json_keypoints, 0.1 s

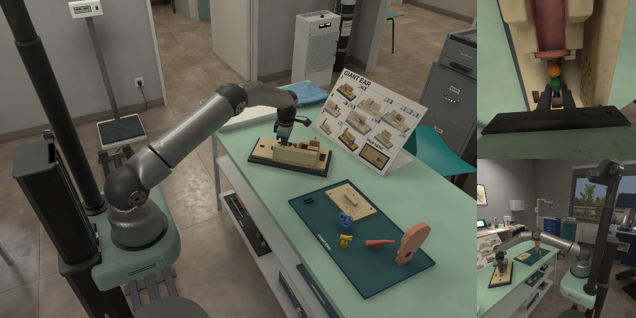R 681 254 48, 0 0 -100, -68 -73 0, 19. Base. Camera 48 -720 920, 31 71 -63, 91 -42 -2
{"arm": {"points": [681.6, 253.8, 168.4, 694.6, 267.9, 48.4, 668.1, 239.6, 48.5]}, "base": [0.0, 0.0, 0.000]}

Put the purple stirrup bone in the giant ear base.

{"arm": {"points": [681.7, 253.8, 168.4, 698.1, 271.6, 48.3, 664.7, 236.0, 48.4]}}
